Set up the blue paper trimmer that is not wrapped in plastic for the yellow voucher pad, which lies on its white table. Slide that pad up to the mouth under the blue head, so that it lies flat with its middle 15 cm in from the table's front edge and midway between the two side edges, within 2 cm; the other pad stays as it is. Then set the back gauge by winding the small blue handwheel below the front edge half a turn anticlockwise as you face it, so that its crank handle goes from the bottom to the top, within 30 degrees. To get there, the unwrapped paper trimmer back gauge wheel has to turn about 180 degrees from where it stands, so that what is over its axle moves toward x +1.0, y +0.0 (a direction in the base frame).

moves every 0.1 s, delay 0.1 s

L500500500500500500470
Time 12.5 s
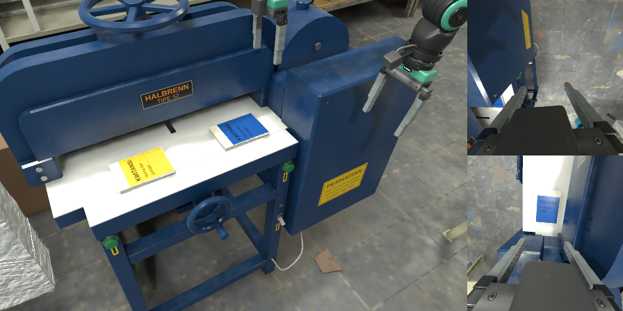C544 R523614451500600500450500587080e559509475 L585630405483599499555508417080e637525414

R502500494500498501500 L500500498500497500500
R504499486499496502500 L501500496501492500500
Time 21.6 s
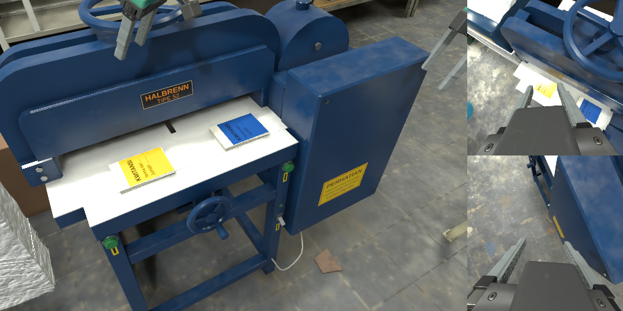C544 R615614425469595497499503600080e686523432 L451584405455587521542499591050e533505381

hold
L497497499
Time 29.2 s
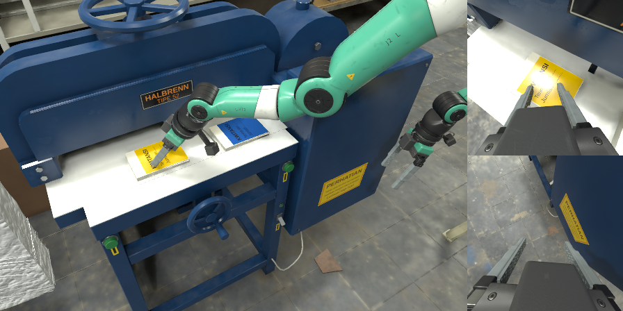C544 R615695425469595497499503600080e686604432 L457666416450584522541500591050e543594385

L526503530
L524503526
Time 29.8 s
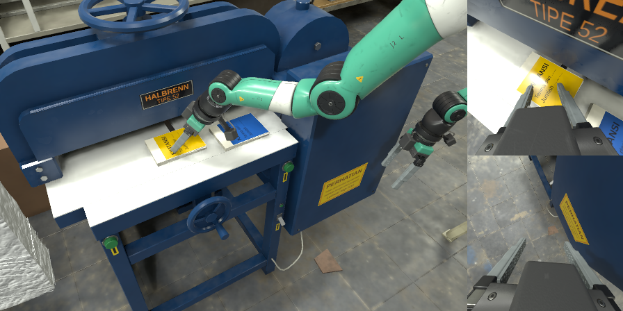C544 R615695425469595497499503600080e686604432 L467666428450584522541500591050e551597388

hold
hold
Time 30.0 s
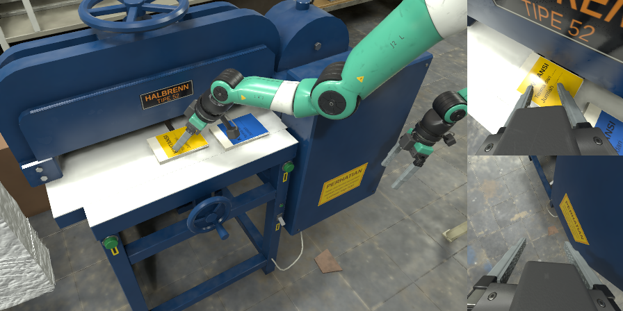C544 R615695425469595497499503600080e686604432 L468666429450584522540500591050e551598388

hold
L503499500
L503495500499500501500
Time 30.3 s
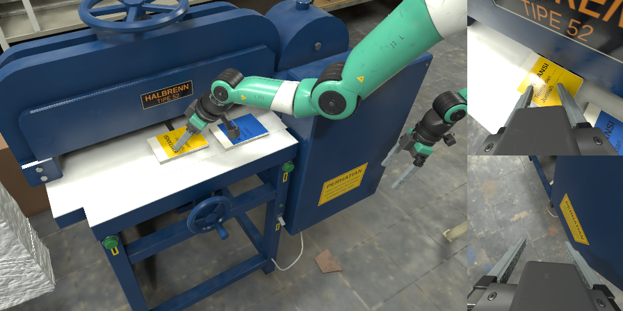C544 R615695425469595497499503600080e686604432 L468666429450584522540500591050e551598388

L502491499498503506500
L499488498495508513500
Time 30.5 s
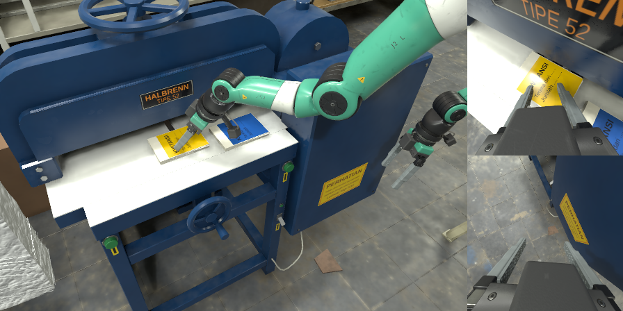C544 R615695425469595497499503600080e686604432 L469664429449583522541501591050e553598388

L498486496491514521500
L499484494487519529500
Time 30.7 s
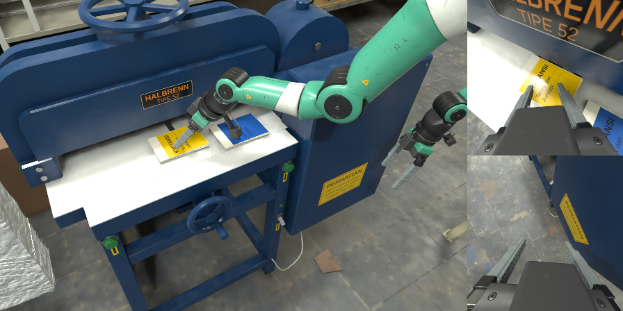C544 R615695425469595497499503600080e686604432 L468663428443579522546508588050e556600387

L500480491481524535500
L503478488476527540500
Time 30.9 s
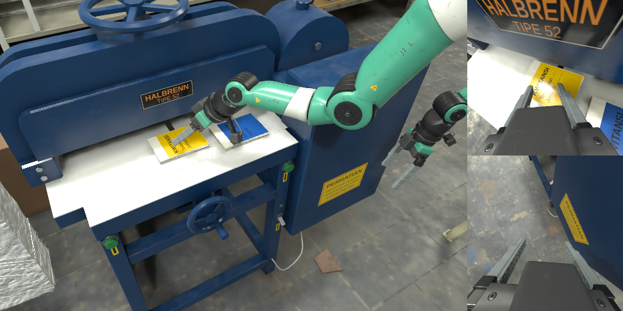C544 R615695425469595497499503600080e686604432 L468660427433570523553524581050e562603384

L505477485471529541500
L508478483468529541500
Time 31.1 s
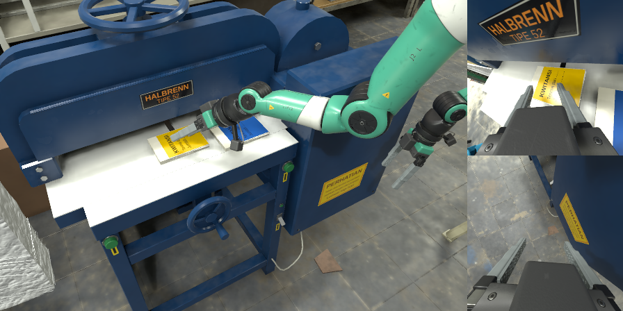C544 R615695425469595497499503600080e686604432 L468657425424561524556541572050e565604382

L510479480466527540500
L511481478466525537500
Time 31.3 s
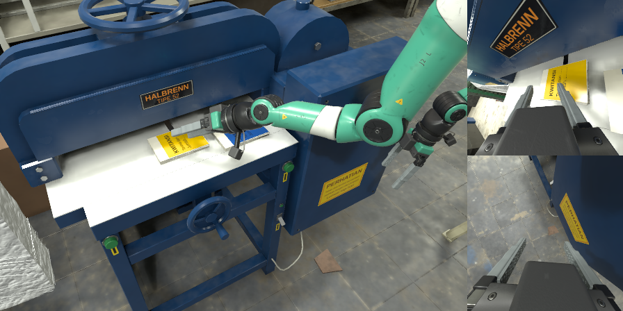C544 R615695425469595497499503600080e686604432 L470653422415544528553570548050e574606377

L511486481471521530500
L510491485477516522500
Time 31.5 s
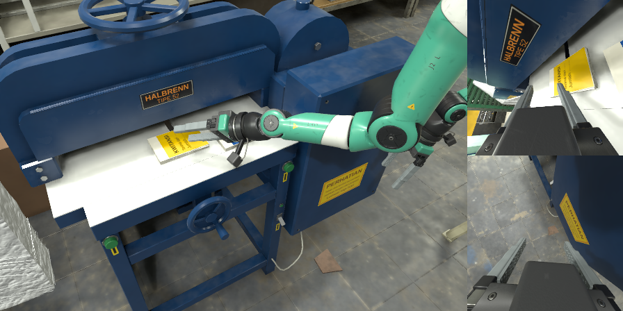C544 R615695425469595497499503600080e686604432 L471651419412536531545583533050e576606376

L508493487482511516500
L506494488485509514500
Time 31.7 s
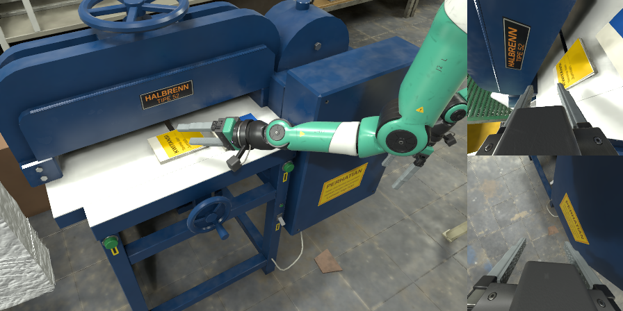C544 R615695425469595497499503600080e686604432 L473649417411528536536592515050e580607373

L506494487485508515500
L509494482479511519500
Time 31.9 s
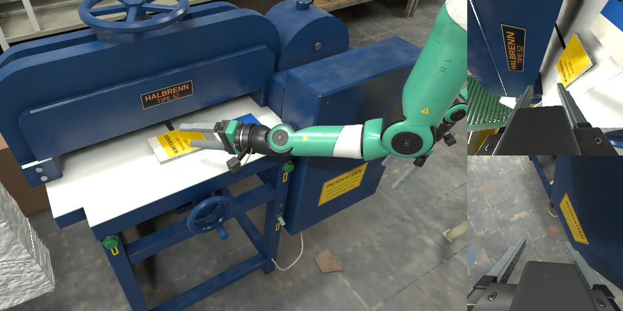C544 R615695425469595497499503600080e686604432 L474648415411525538529595506050e581607373

L513492477473513524500
L516493472468515527500
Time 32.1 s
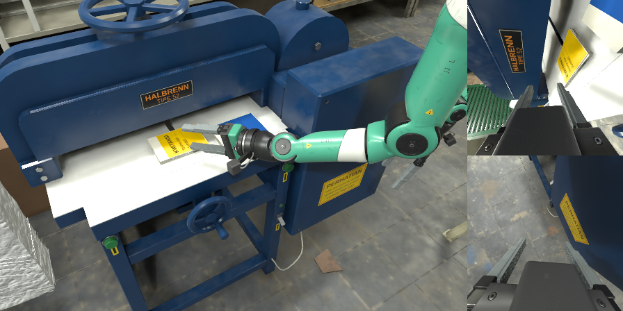C544 R615695425469595497499503600080e686604432 L476647412411520541518598492050e583607372

L519495470465516527500
L520497469465516526500
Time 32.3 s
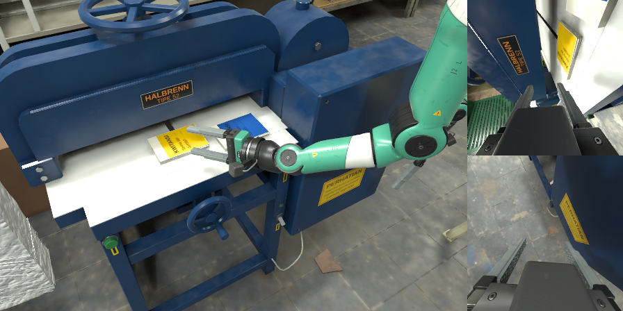C544 R615695425469595497499503600080e686604432 L478646407412514545502596473050e585607371

L521499468465516525500
L521501468466516524500
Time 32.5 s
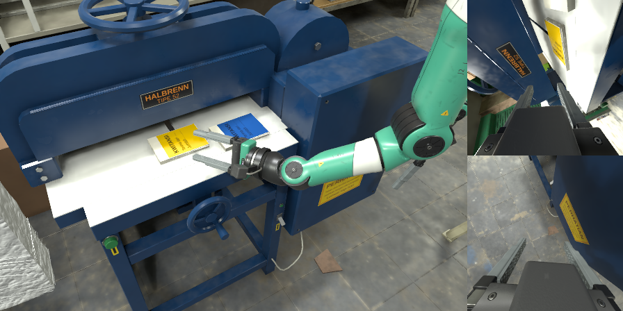C544 R615695425469595497499503600080e686604432 L482646402414511550486588455050e587607372

L521503468467516523500
L521505469467518521500
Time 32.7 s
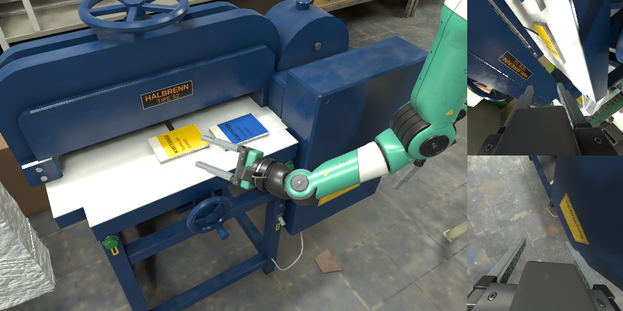C544 R615695425469595497499503600080e686604432 L485646397417510555470576442050e586607372

L521506469468519520500
L521508471470522518500
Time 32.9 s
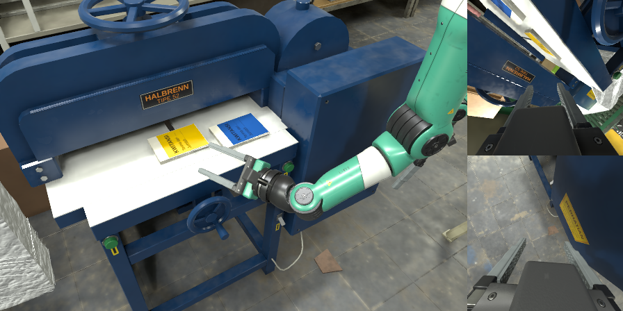C544 R615695425469595497499503600080e686604432 L488647392422512561457560433050e584607372

L521509472473524516500
L519510476477525512500
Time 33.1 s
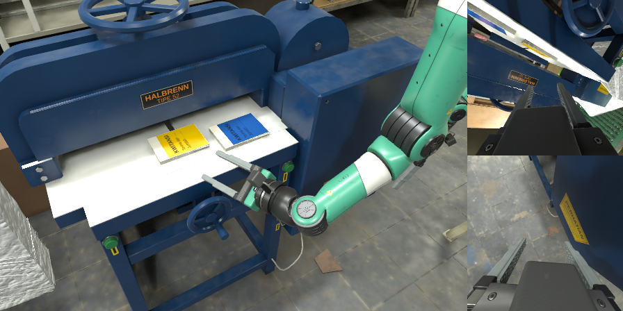C544 R615695425469595497499503600080e686604432 L491648388427514566447548431050e583607371

L517509478482525509500
L515509483488524505500
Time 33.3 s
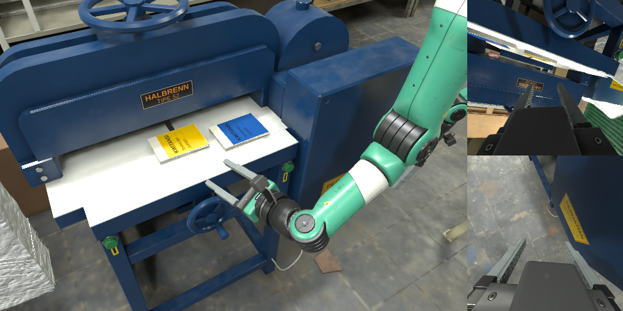C544 R615695425469595497499503600080e686604432 L495650384437519575432533435050e576606365

L513507486494522501500
L510505490499519497500
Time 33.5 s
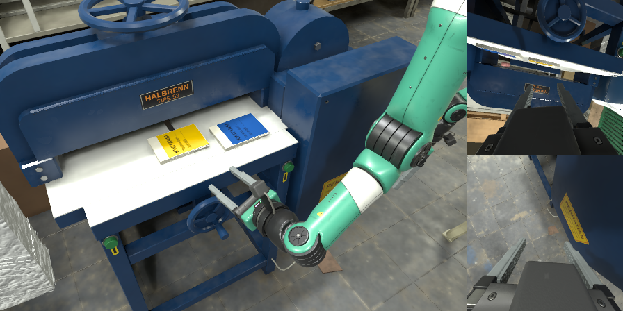C544 R615695425469595497499503600080e686604432 L497651381447522582424529442050e570605360

L508503493503515494500
hold
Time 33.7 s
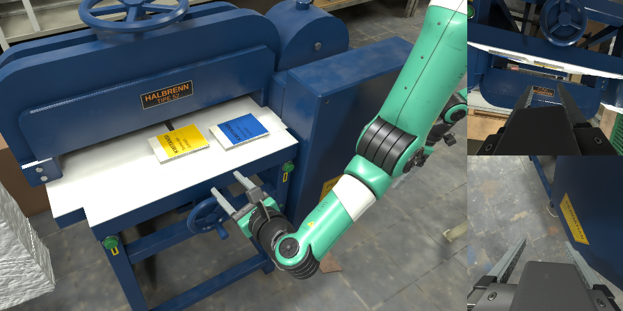C544 R615695425469595497499503600080e686604432 L499652380455523586419531450050e564603355

hold
L501500500
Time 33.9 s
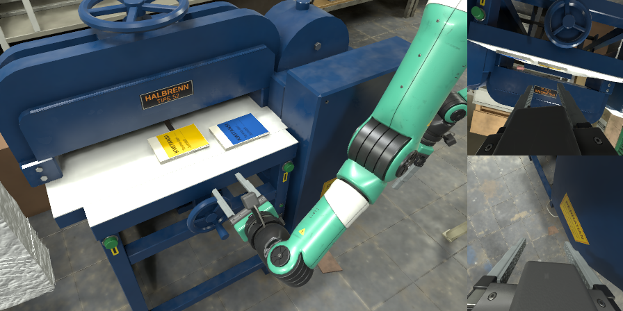C544 R615695425469595497499503600080e686604432 L499652379458522588418534453050e561601353

hold
hold
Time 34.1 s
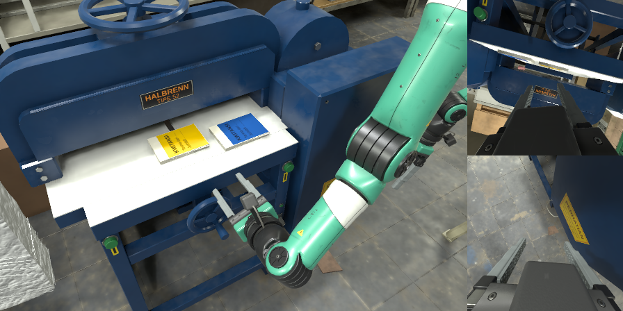C544 R615695425469595497499503600080e686604432 L499652379459522588418534453050e561601353

hold
R500501500 L500501500
R500504500e500505500 L500505500e498504499
R500510500e500510500 L500510500e498510499
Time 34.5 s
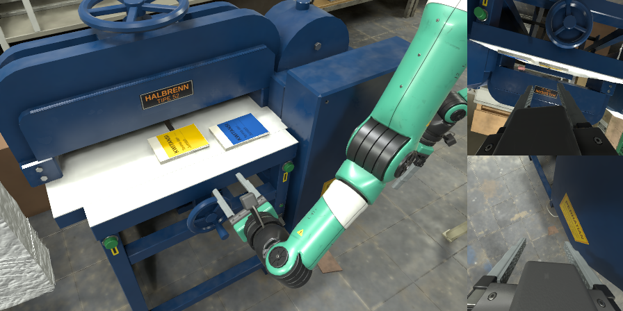C544 R615696425469595497499503600080e686604432 L499652379459522588418534453050e561601353

R500517500e500518500 L500517500e499517499
R500523500e500523500 L500523500e498522498
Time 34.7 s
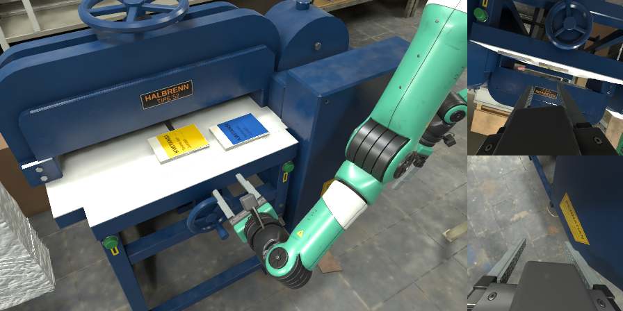C544 R615697425469595497499503600080e686606432 L499654379459522588418534453050e561603352

R500529500e498527500 L500530500e495523496
R500532500e497528500 L500532500e493523494
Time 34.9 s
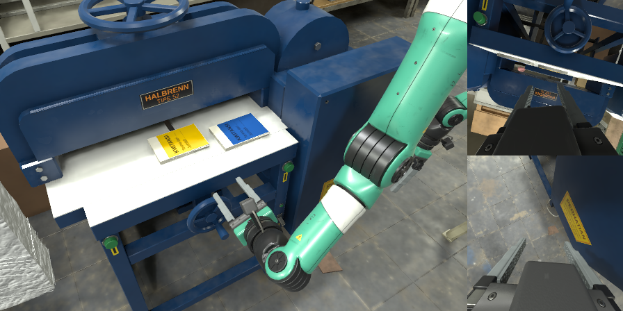C544 R615701425469595497499503600080e685610432 L499658379459522588418534453050e561607352

R500531500e498528500 L500531500e494523495
R500528500e499527500 L500528500e497525498
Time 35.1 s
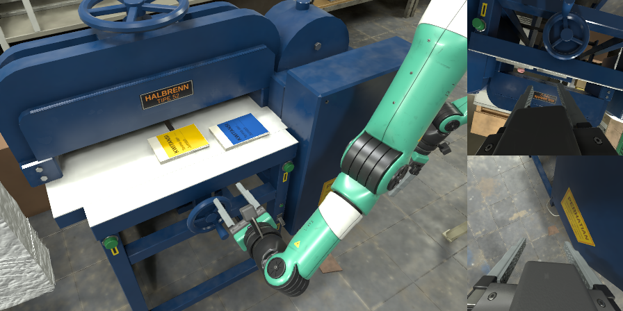C544 R615706425469595497499503600080e685615432 L499663379459522588418534453050e559610351

R500527500e500527500 L500527500e499526499
R500526500e501527500 L499526499e500527500
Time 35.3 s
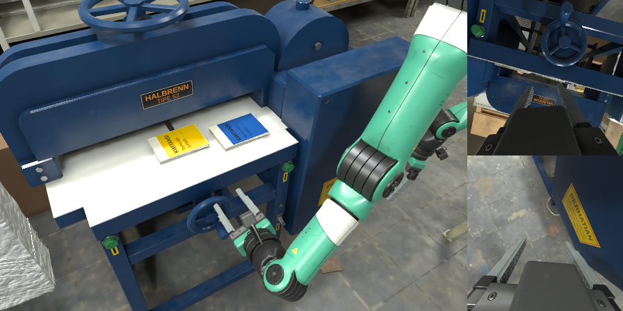C544 R615711425469595497499503600080e685619432 L499667379459522588418534454050e559614351

R500527500e500528500 L499527499e499527499
R500526500e501528500 L500526500e500528500
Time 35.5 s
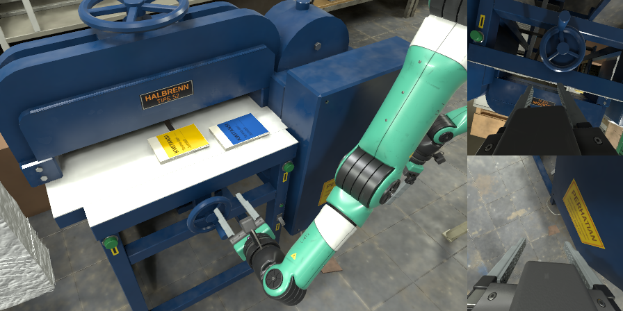C544 R615715425469595497499503600080e685623432 L499672379459522588418534453050e559618351

R500526500e501527500 L500526500e500528500
R500527500e500527500 L500527500e499527499
